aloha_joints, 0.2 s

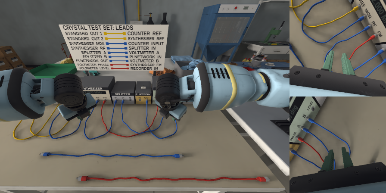R joints 136 24 -103 104 -102 92 -53, 547 -123 96, 33 -27 -91, -72 -69 -6, 24. L joints 135 48 -103 113 72 -90 110, 548 276 96, 33 26 -91, 71 -71 5, 24. Torso joints 331. Base. Head 0 37. Camera 225 0 446, 80 0 -60, 0 -100 0
[2.364, 0.844, -1.794, 1.973, 1.264, -1.563, 1.927, 0.21, 2.369, 0.413, -1.791, 1.812, -1.775, 1.608, -0.930, 0.22, 0.331, 0.000, 0.000, 0.000, -0.002, 0.640]

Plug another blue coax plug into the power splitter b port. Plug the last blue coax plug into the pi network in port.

[2.380, 0.897, -1.814, 2.033, 1.285, -1.636, 2.076, 0.21, 2.366, 0.387, -1.783, 1.845, -1.719, 1.689, -0.728, 0.22, 0.329, 0.000, 0.000, 0.000, 0.000, 0.642]
